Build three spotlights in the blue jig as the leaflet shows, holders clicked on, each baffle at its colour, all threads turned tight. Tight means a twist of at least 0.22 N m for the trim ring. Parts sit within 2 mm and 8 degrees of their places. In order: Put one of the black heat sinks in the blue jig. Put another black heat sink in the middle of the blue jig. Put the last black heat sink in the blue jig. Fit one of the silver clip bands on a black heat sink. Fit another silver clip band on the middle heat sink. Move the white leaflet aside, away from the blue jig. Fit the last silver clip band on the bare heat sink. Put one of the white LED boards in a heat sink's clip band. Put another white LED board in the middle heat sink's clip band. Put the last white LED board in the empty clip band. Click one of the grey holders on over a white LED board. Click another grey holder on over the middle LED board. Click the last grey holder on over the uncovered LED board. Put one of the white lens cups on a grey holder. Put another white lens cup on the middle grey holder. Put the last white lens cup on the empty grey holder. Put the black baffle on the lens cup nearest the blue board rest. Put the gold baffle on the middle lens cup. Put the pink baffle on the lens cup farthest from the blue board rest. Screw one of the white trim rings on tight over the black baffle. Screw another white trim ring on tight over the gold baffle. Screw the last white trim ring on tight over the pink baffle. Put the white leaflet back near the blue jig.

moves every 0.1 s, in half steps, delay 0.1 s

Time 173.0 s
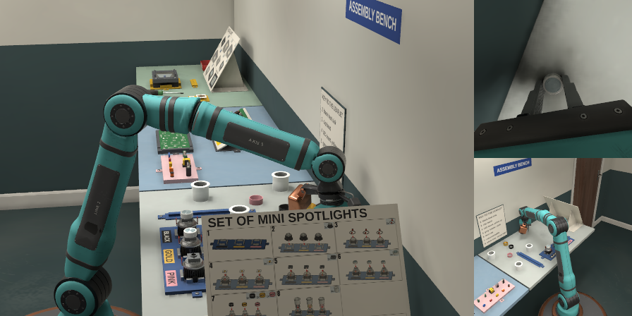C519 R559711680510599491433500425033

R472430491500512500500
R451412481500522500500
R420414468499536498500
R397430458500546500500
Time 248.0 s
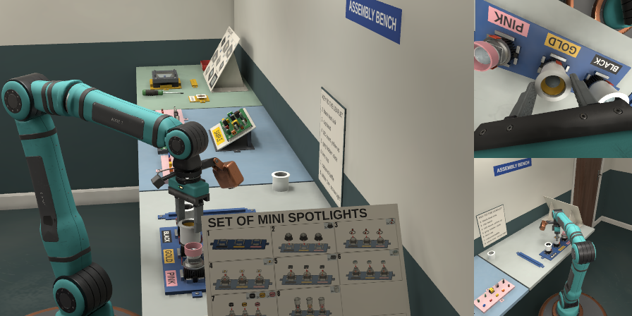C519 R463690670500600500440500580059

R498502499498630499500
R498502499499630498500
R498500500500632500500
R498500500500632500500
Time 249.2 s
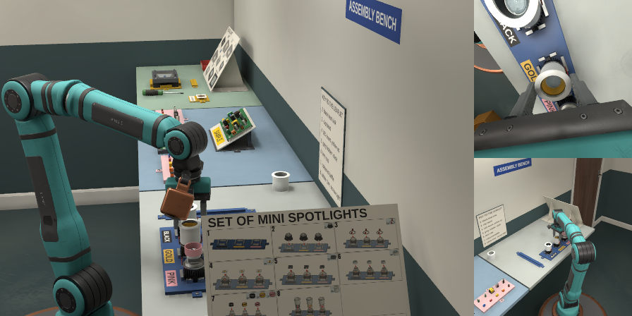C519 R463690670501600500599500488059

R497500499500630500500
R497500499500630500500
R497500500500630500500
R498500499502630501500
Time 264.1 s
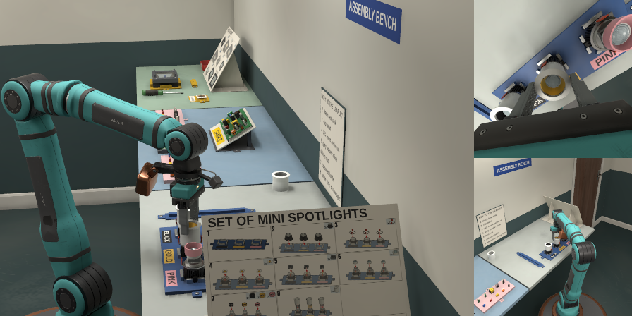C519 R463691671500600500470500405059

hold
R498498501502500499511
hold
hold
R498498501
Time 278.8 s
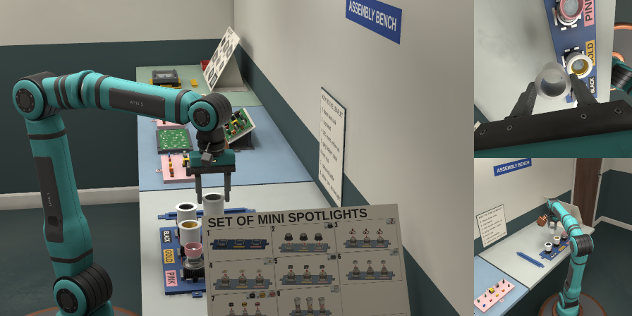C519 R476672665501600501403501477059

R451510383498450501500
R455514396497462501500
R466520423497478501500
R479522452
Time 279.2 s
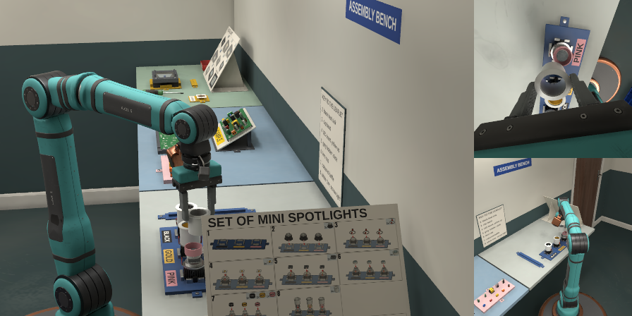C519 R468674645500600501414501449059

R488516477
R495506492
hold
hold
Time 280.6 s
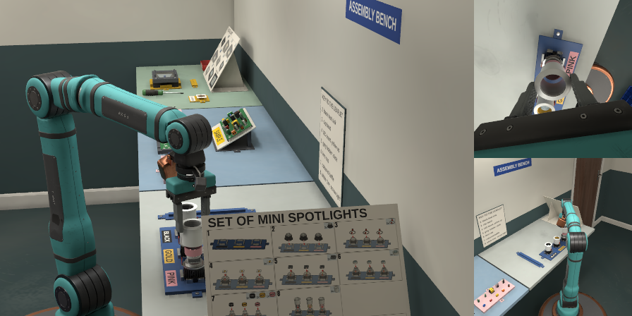C519 R467677641500600500415500447059

R497506501
R499508502
R499510502
R499512502
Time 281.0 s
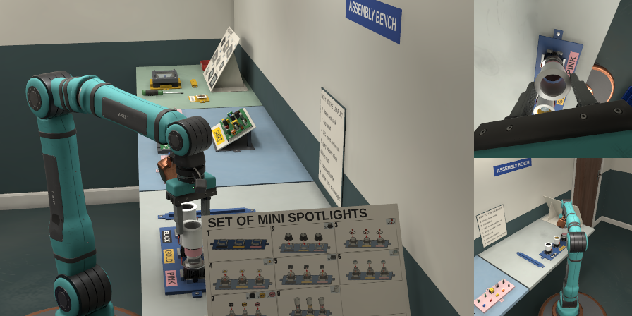C519 R467679641500600500415500447059

R497514501
R497520501
R497526501
R498530503
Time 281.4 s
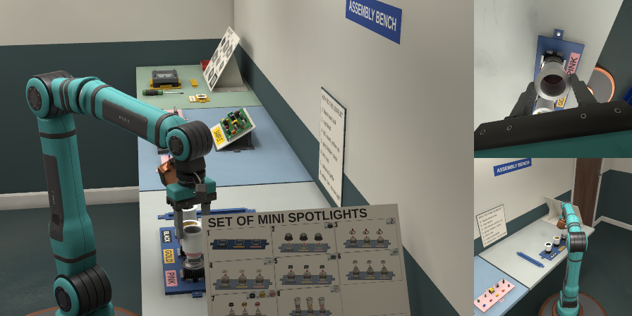C519 R467682641500600500415500447059

R498532503
R498528503
R497524501
R497520501
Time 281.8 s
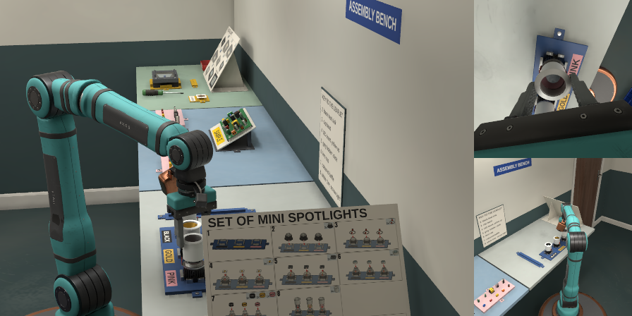C519 R467688641500600500415500447059

R497516501
hold
hold
hold
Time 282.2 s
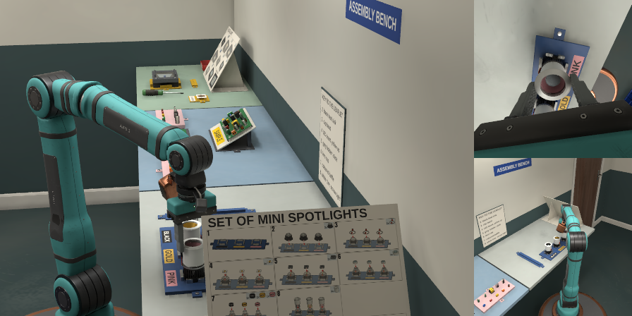C519 R467690641500600500415500447059

R497500501500544500500
R497500501500590500500
R497500501500624500500
R497500501500634500500
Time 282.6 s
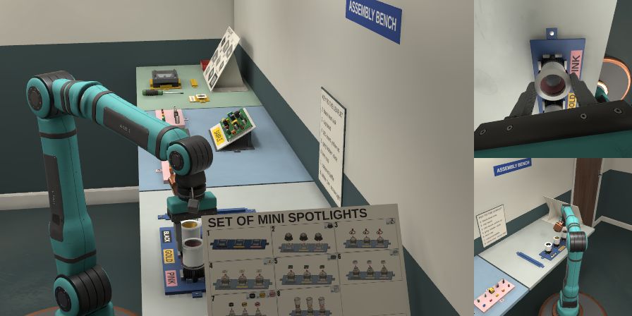C519 R467690641500600500403500476058

R498500502500638500500
R498500502500638500500
R497500503500638500500
R496500502500638500500
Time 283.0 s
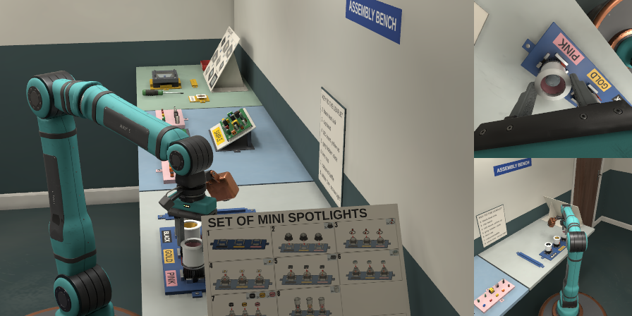C519 R467690641500600500416500555058

R497500503500638500500
R496500502500638500500
R496500503500638500500
R498500501500638500500
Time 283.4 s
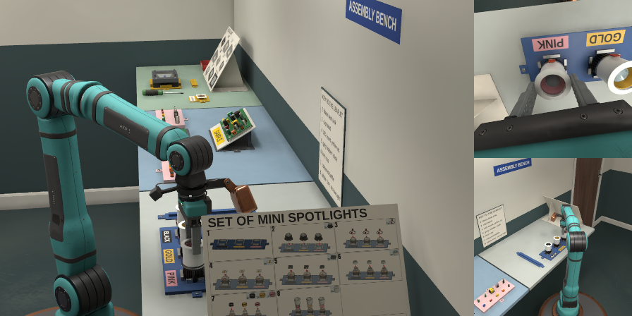C519 R467690641500600500494500600058

R498500502500638500500
R498500502500638500500
R497500503500638500500
R497500502500638500500
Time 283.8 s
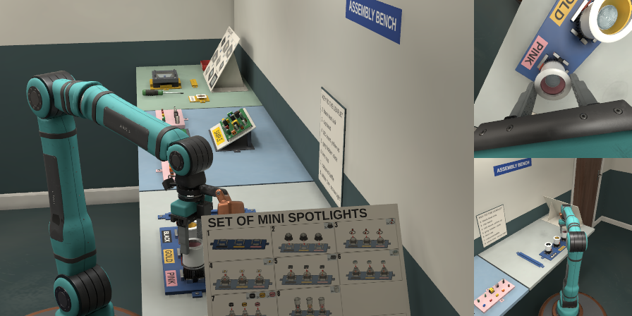C519 R467690641500600500561500579058

R497500503500638500500
R499500502500638500500
R497500501499636502500
R498500502500636502500
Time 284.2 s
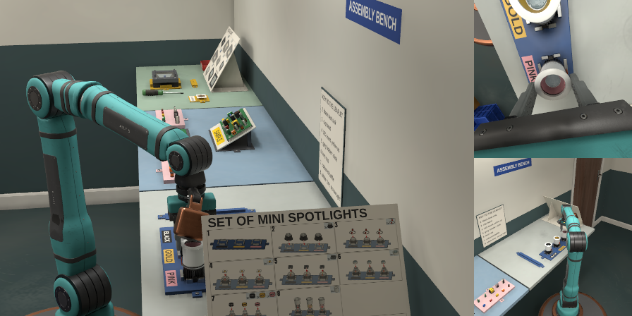C519 R467690641500600500600500508058

R498498502500638500500
R498498502500638500500
R499498503500638500500
R498498501501636502500
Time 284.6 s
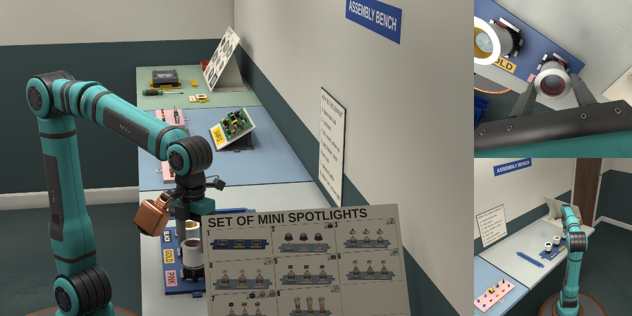C519 R467690641500600500574500432058

R499498501501636501500
R497498501500636500500
R497498501500636500500
R498498502500630500500
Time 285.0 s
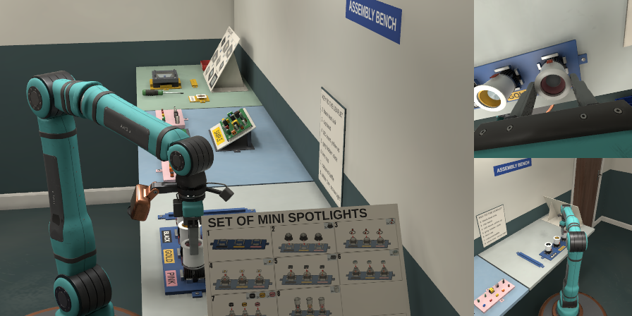C519 R467690641500600500490500400058

R498498502500592500500
R496498501
hold
hold
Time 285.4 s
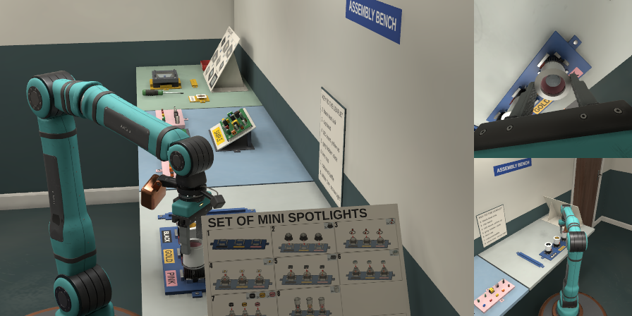C519 R467690641500600500452500412058

hold
R498498501500500500511
R498498501500494500500
R498498501500454500500
R498498501500410500500
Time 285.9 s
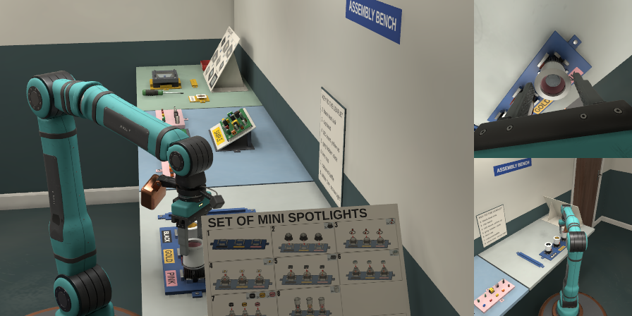C519 R467691641500600500454500411069

R498498501500378500500
R498498501500368500500
R498498500500364498500
R498498502498364498500
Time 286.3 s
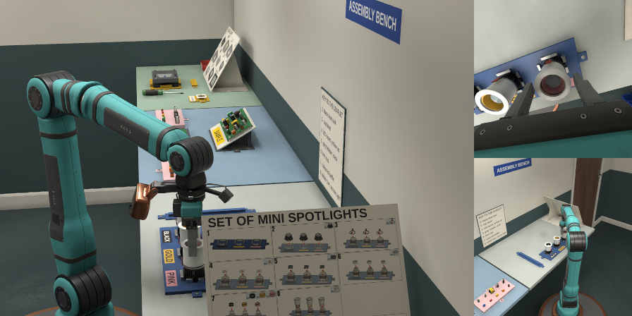C519 R467691641499600501513501401070

R497496501498362499500
R497496501498362499500
R499496501500362500500
R498498501500364500500
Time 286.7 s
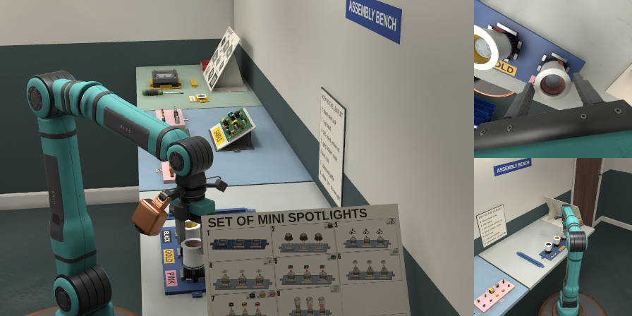C519 R467690641500600500582500442070

R498498501499364498500
R496498503500364498500
R496498502500364498500
R498498502500364498500
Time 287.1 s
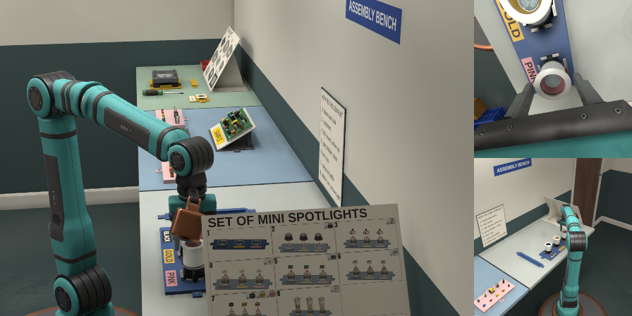C519 R467691641499600500595500531070

R497498501501364498500
R499498502500362500500
R499496501500362500500
R498496501499362498500
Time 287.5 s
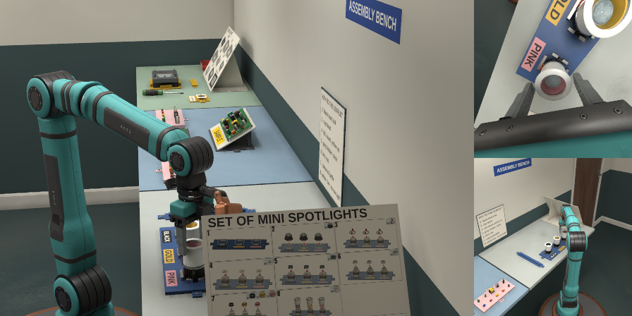C519 R467691641499600500551500586070

R498496501501364497500
R496498502502364498500
R498498502502364500500
R498498501500364500500
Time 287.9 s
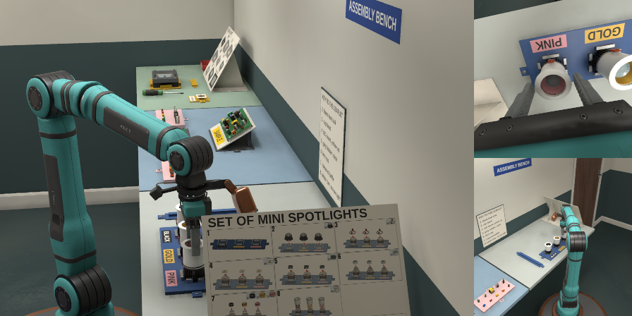C519 R467690641500600500471500596070

R497498501500364500500
R497498500500364500500
R498498501500362500500
R498498501500362500500
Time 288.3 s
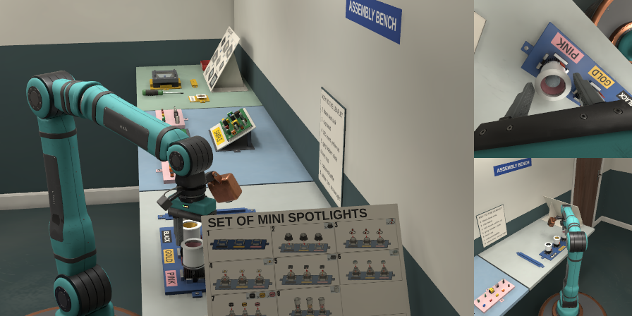C519 R467691641500600500406500534070

R498498500500364500500
R498498502500372500500
R498496502500410502500
R497498501499452502481
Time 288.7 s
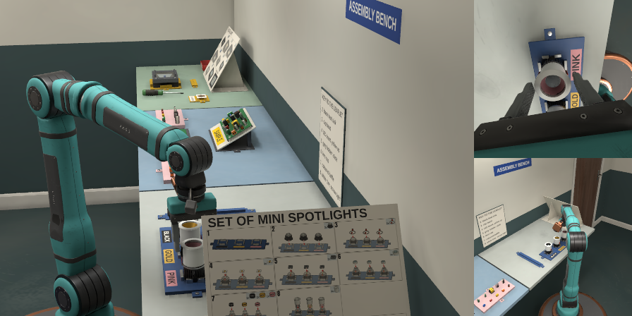C519 R467691641501600500407500464070

hold
R497502501500504500500
R499502502500546500500
R499502502500592500500
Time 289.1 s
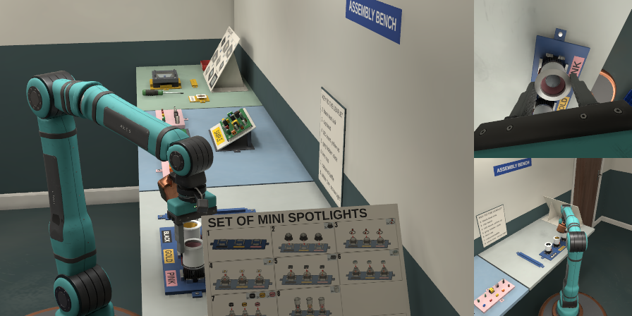C519 R467691641500600500416500446058

R497502501500624500504
R497502501501634498500
R498502502500638498500
R498500502500638500500
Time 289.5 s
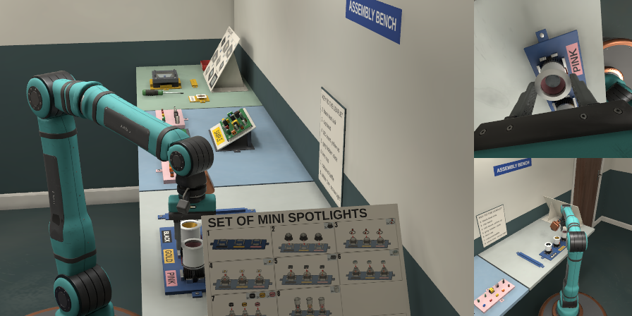C519 R467691641499600500400499504058

R498500500500638500500
R498500501499638498500
R498500501499640498500
R497500500498640499500
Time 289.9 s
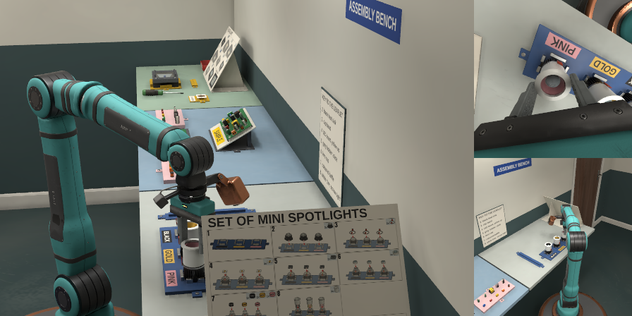C519 R467691641500600500444499583058

R497500501500638500500
R498500501500638500500
R498500502498638500500
R498500500498638500500
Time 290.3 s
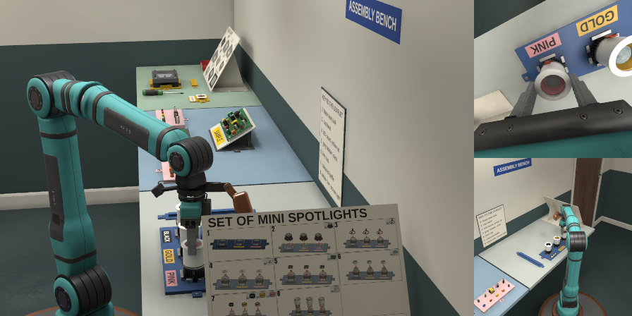C519 R467691641500600501513499599058

R498500501498638501500
R498500501498638501500
R497500500499638501500
R497500500499638502500
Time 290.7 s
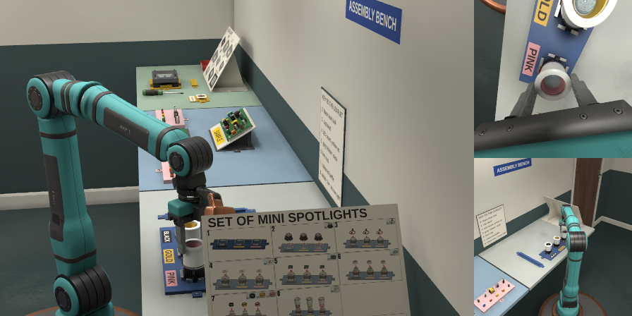C519 R467691641500600500587500548058

R497500501499638502500
R498500502500638502500
R496500500500638502500
R496500501500638502500
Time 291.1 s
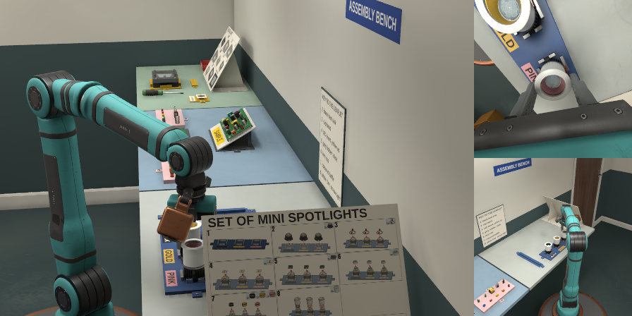C519 R467691641500600500595500468058

R496500502501636502500
R498500501501636502500
R497500500501638501500
R497500501502638501500
